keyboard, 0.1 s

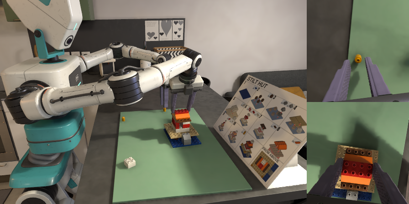R 116 376 860, -7 93 37, 98 -1 20, 63. L 54 462 1131, 1 100 1, 36 1 -93, 31. Base. Camera 1415, -1 37 93, 100 2 0

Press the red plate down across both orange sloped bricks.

R> r6 s1 x10
